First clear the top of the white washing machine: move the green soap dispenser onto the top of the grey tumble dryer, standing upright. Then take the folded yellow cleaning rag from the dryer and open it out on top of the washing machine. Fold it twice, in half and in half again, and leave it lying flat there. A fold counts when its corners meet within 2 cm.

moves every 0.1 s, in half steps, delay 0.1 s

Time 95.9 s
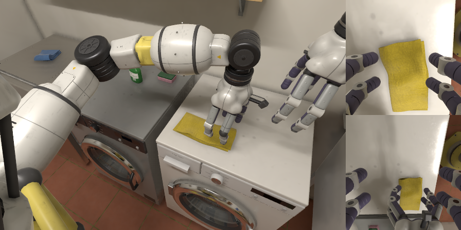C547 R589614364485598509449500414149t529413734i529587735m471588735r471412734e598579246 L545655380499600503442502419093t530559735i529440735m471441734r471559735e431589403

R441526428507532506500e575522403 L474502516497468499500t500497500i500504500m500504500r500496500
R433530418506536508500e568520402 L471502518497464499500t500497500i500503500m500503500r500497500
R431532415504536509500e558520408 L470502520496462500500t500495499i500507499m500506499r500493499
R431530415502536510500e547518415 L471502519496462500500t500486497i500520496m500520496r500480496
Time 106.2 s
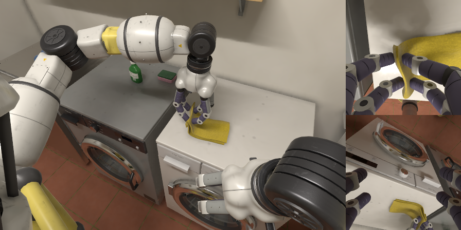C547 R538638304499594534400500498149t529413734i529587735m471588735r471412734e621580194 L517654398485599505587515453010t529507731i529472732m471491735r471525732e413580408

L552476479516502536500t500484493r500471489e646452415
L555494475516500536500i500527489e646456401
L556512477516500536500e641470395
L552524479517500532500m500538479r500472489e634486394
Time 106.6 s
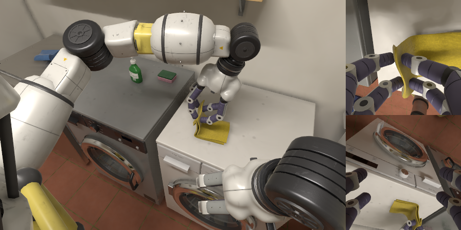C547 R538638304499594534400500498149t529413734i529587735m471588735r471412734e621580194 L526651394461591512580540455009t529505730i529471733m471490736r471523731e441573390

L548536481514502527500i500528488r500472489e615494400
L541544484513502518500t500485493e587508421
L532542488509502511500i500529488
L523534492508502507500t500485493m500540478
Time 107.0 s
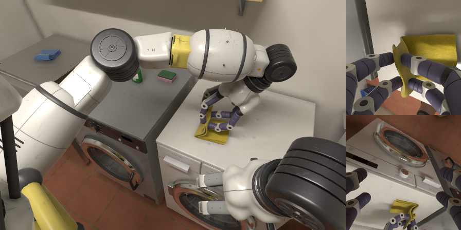C547 R538638304499594534400500498149t529413734i529587735m471588735r471412734e621580194 L534658391448584517573554457008t529505730i529471733m471489737r471522731e461576374

L512520497
hold
L500500500t500485493
hold
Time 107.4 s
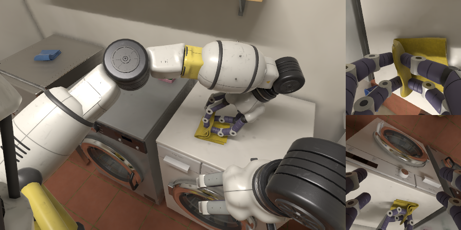C547 R538638304499594535400500498149t529413734i529587735m471588735r471412734e622580194 L536661391446582520571557458008t530504730i529471733m471489737r471522731e464578372

L502500499
L507502497500500496500r500472490
L515504493499500494500
L519504494498498495500r500472489
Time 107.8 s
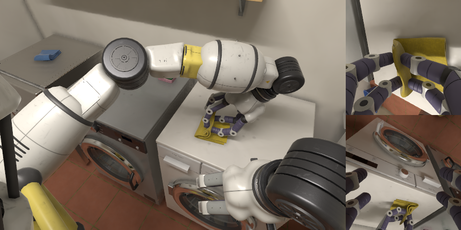C547 R538638304499594535400500498149t529413734i529587735m471588735r471412734e622580194 L537661390448583520572555457009t530505731i529471733m471489737r471522731e464577372

L519504494498498495500t500484492m500541477
L512504497i500530488
L504502498
hold
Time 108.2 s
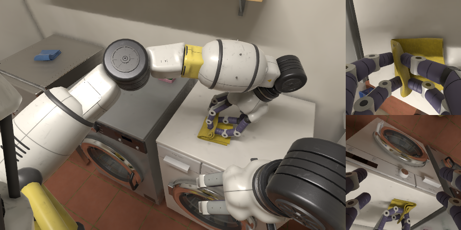C547 R537638304499594535400500498149t529413734i529587735m471588735r471412734e622580194 L540662389450585518574553457009t530505731i529471733m471489737r471522731e465578372

hold
hold
hold
L500500500497500493500
L500498500495500485500t500492496i500524492m500529484r500479493
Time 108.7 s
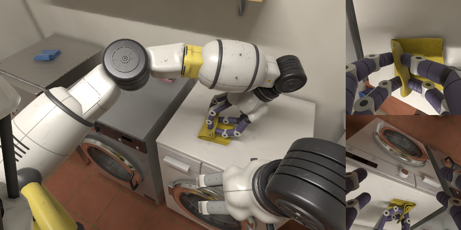C547 R538638304499594535400500498149t529413734i529587735m471588735r471412734e622580194 L540662389453586518575550456009t530505731i529471733m471489737r471522731e464578373

L500494500493500479500t500508501i500513497m500505493r500492499
L502492499491500475500t500517503i500507501m500490497r500500502
L504492498489498476500t500521503i500500501m500484498r500507503
L503494501489498476500t500515502i500499502m500487499r500506503
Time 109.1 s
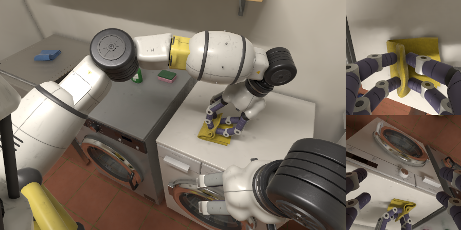C547 R538638304499594535400500498149t529413734i529587735m471588735r471412734e622580194 L541661389465593514581537454021t530522734i529476734m471479734r471523734e453573381

L504494500490498478500t500514501i500492501m500485500r500511502
L506496499491500480500t500505500i500494500m500493500r500506500
L505496498491500480500t500504499i500493499m500495500r500506499
L505496498490500483500t500500499e456494529
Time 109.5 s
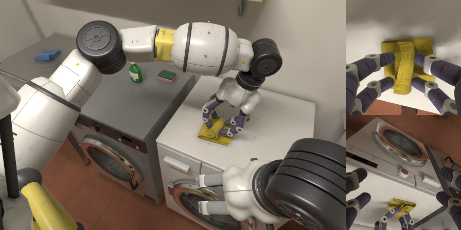C547 R538638304499594535400500498149t529413734i529587735m471588735r471412734e622580194 L543661388479597509585523453039t530533735i529469735m471467734r471532735e443571388

L503496501492500488500i500497500
L503498501
hold
hold
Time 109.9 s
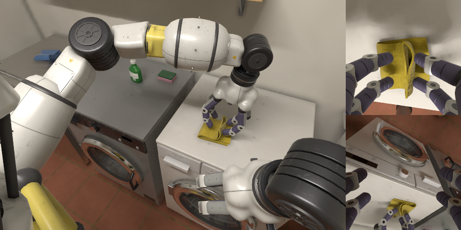C547 R538638304499594535400500498149t529413734i529587735m471588735r471412734e622580194 L544660388484599506586517452042t530534734i529466734m471466734r471534734e439571390

hold
hold
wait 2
L516502493496498491500t500501500i500499500m500499500r500501500
L535502486494498483500
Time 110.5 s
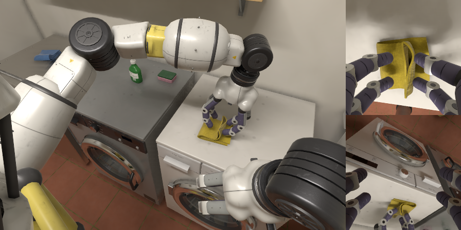C547 R538638304499594535400500498149t529413734i529587735m471588735r471412734e622580194 L546661387488599504587513453043t530534734i529466734m471466734r471534734e439571391

L547504483494500481500
L550502480494500483500
L552496479493500485500
L549488482495500489500
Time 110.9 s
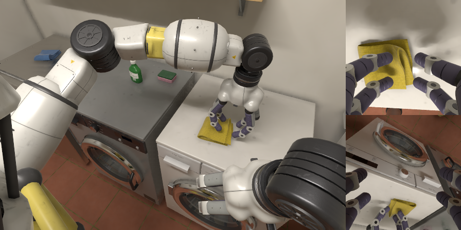C547 R538638304499594535400500498149t529413734i529587735m471588735r471412734e622580194 L555661383497600501588503452044t530535734i529465735m471465734r471535734e440573391

L540482486
L528480490500500496500
L516486493
hold
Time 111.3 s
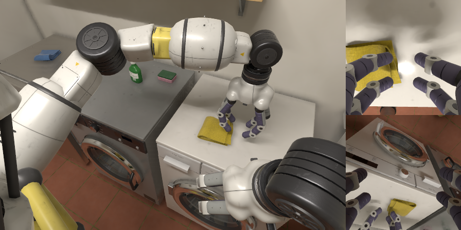C547 R538638304499594535400500498149t529413734i529587735m471588735r471412734e622580194 L562657381500600500588500452044t530535734i529465735m471465734r471535734e444573388

L500500500
hold
L496498500
L478496499503500492500
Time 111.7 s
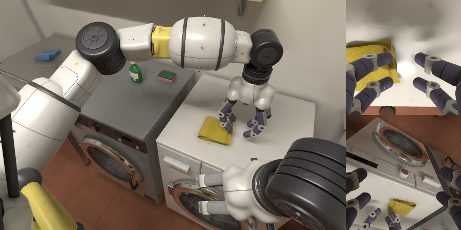C547 R538638304499594535400500498149t529413734i529587735m471588735r471412734e622580194 L562657381500600500588500452044t530535734i529465735m471465734r471535734e443573389

L454492501506500484500e418466537
L428484500511500475500
L411478498513500470500
L402484502510500474500
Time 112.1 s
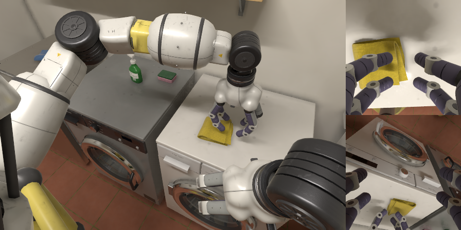C547 R538638304499594535400500497149t529413734i529587735m471588735r471412734e622580194 L550655381515598508587491452044t530535734i529465735m471465734r471535734e422565397

L397492511506500480500
L408506519501502488500
L425518523
L452528519e457514517
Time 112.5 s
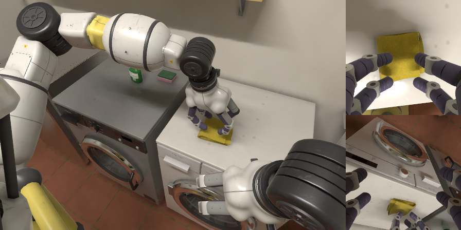C547 R537638304499594535400500498149t529413734i529587735m471588735r471412734e622580194 L532655384527595513585482450044t530535734i529465735m471465734r471535734e396565405

L482532508
L504526500
L512518497
L517508494
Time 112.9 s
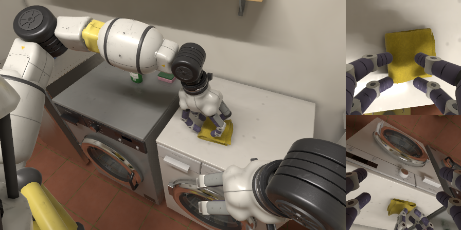C547 R538638304499594535400500498149t529413734i529587735m471588735r471412734e622580194 L531660385526596511585483451044t530535734i529465735m471465734r471535734e396567406

L518506492
L519504494
L517504494
L517500494
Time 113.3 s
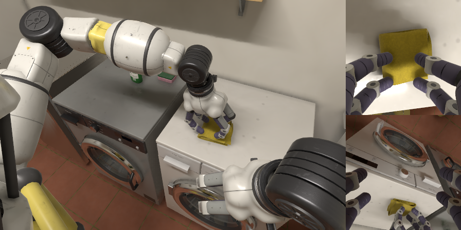C547 R538638304499594535400500498149t529413734i529587735m471588735r471412734e622580194 L534661383525596511585483451044t530535734i529465735m471465734r471535734e400567406

L518498492
L518498492
L518500492
L517500494
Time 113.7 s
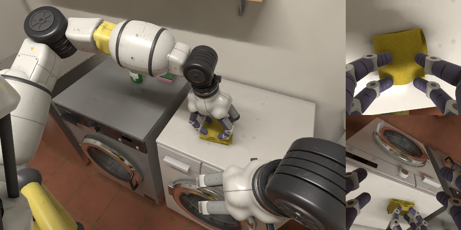C547 R538638304499594535400500498149t529413734i529587735m471588735r471412734e622580194 L538661382525596511585483451044t530535734i529465735m471465734r471535734e404567405

L515500495
L510500498
hold
hold
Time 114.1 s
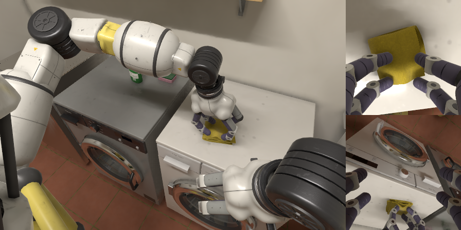C547 R538638304499594535400500498149t529413734i529587735m471588735r471412734e622580194 L540661381525596511585483451044t530535734i529465735m471465734r471535734e406567404

L495498502493494490500
L491494509489488481500e442514522
L484494514487484475500e422518526
L485494511487486475500t500498500i500502500m500502500r500497500e424520525
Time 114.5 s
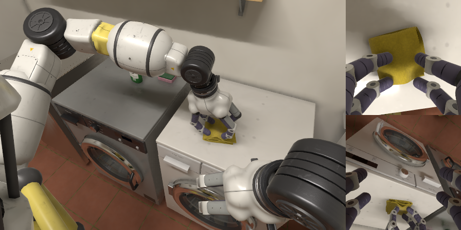C547 R537638304499594535400500497149t529413734i529587735m471588735r471412734e622580194 L539660382534594508586472458044t530535734i529465735m471465734r471535734e397569407

L488498508489488481500t500497499i500506498m500506498r500494498
L488500508494488487500t500497500i500504500m500504500r500496500
L489502505496490491500t500500501i500501500m500501500r500499500
L491502504496492491500t500495499i500508498m500508498r500492498
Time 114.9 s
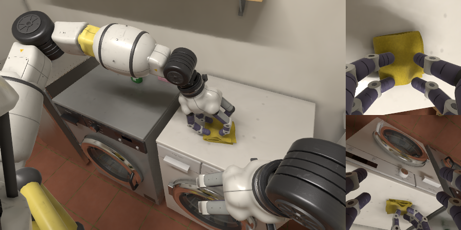C547 R538638304499594535400500498149t529413734i529587735m471588735r471412734e622580194 L537660383544590507586461467037t530532734i529469734m471469734r471531734e387571410

L490502507496494491500t500497501i500503501m500503501r500497501
L489502505495494489500t500496501i500503501m500503501r500497501
L489502505495494489500t500497501i500501502m500501502r500499502
L487502506495494489500t500497499i500504499m500504499r500496499
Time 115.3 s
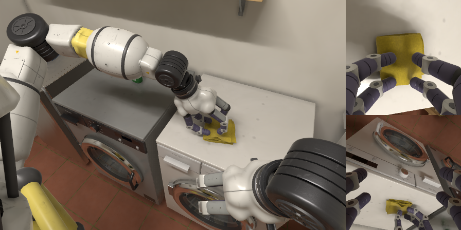C547 R538638304499594535400500498149t529413734i529587735m471588735r471412734e622580194 L535660385551586507584452473028t530527735i529473735m471473735r471527735e380574412

L489502505498496490500t500490496i500516495m500515495r500485495
L492504501498498490500t500496499i500506498m500505498r500495498
L496502500t500491498i500512496m500512496r500488496
Lt500503502i500497502m500497502r500503502
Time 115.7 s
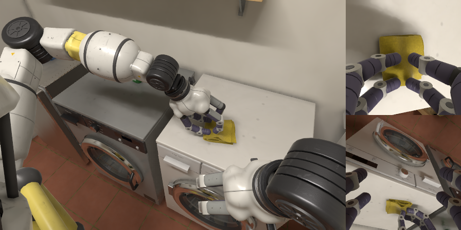C547 R538638304499594535400500498149t529413734i529587735m471588735r471412734e622580194 L534660385555583506581447475012t530521733i529483732m471482732r471517732e375577413

Lt500496499i500507499m500507499r500494499
Lt500505502i500491503m500492503r500508503
Li500493502
Lt500504502m500492503r500508503
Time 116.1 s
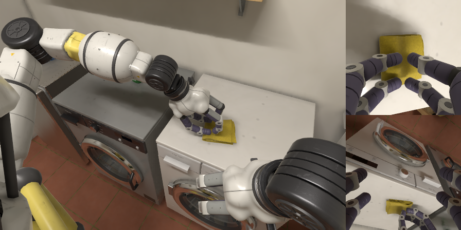C547 R538638304499594535400500498149t529413734i529587735m471588735r471412734e622580194 L534660385555583506581448475018t530523734i529479734m471479733r471521733e375577413

hold
hold
hold
L506502499505498515500
L512504497509498531500e584450473
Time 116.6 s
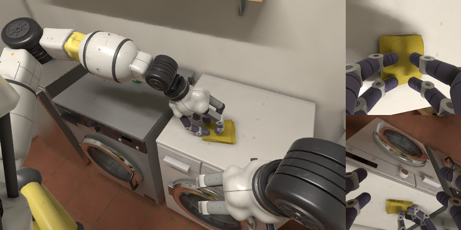C547 R538638304499594535400500498149t529413734i529587735m471588735r471412734e622580194 L534660385555583506582448475021t530524735i529478734m471477735r471523735e377576413

L518502492511500539500e611440463
L516504493511498539500
L514502496512498536500
L514506496511498534500
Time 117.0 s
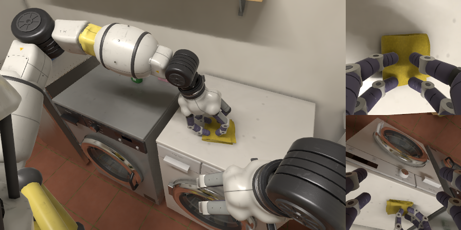C547 R537638304499594534400500498149t529413734i529587735m471588735r471412734e621579194 L535661385532594512592472473021t530523735i529477734m471477735r471523735e398566406

L514506496512498532500
L512506497510498528500
L513504494509498520500
L515502495
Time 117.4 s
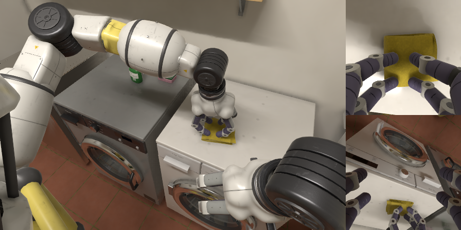C547 R538638304499594534400500498149t529413734i529587735m471588735r471412734e621580194 L537663384512598518596493473021t530523735i529477734m471477735r471523735e416562398

L515500495502500504500
L514498496501500502500
L515500495501500502500
L516502497503500503500
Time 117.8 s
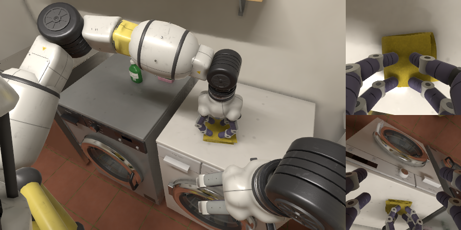C547 R538638304499594535400500498149t529413734i529587735m471588735r471412734e622580194 L540663383508598520596497473021t530523735i529477734m471477735r471523735e421562396

L514502496502500504500
L512500497502500504500
hold
hold
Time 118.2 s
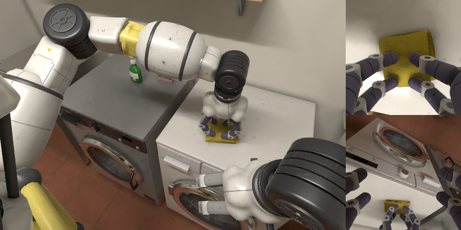C547 R538638304499594535400500498149t529413734i529587735m471588735r471412734e622580194 L542663383505598521596501473021t530523735i529477734m471477735r471523735e425562394

hold
hold
L500492500
L500482500t500506500i500494501m500494500r500506500e499488492
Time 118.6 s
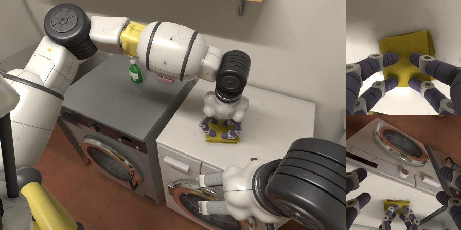C547 R538638304499594535400500498149t529413734i529587735m471588735r471412734e622580194 L542662383506598521596500473021t530523735i529477734m471477735r471523735e425562394

L502464499t500517500i500482501m500482500r500518500
L499448498t500518500i500481500m500481500r500519500
L493426490500504500500r500514500
L481412478498510501500
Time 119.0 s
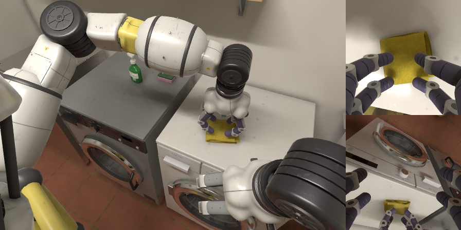C547 R538638304499594535400500498149t529413734i529587735m471588735r471412734e622580194 L542655383506598521596500473054t530540735i529461735m471460735r471540735e423558392

L471410460496518502500e467462491
L463420453496522502500
L463432453495522502500
L466444458495518504500
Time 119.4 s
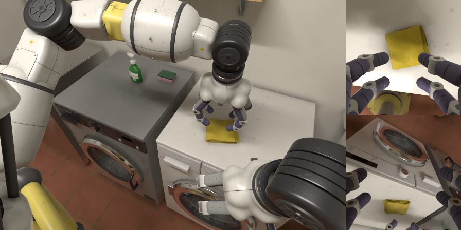C547 R538638304499594535400500498149t529413734i529587735m471588735r471412734e622580194 L536637374509598518592499460059t530542735i529458734m471457735r471543735e415551391

L475462469495514504500
L483474477497510503500
L491486489
hold
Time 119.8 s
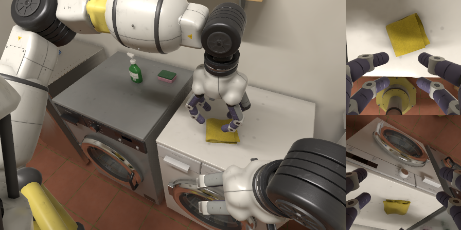C547 R537638304499594535400500498149t529413734i529587735m471588735r471412734e622580194 L532629368509598516588499452059t530542735i529458734m471457735r471543735e411549391

hold
hold
hold
hold
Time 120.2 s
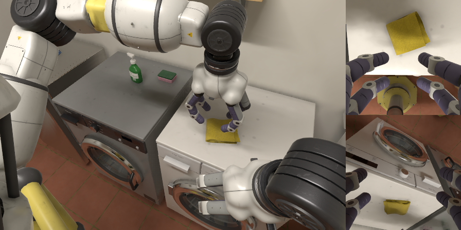C547 R538638304499594535400500498149t529413734i529587735m471588735r471412734e622580194 L532629368509598515588500452059t530542735i529458734m471457735r471543735e412549391

hold
hold
hold
hold
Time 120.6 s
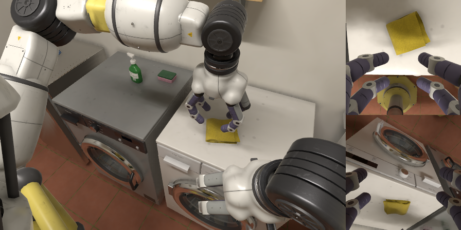C547 R538638304499594535400500498149t529413734i529587735m471588735r471412734e622580194 L532629368509598515588500452059t530542735i529458734m471457735r471543735e412549391

hold
hold
hold
hold
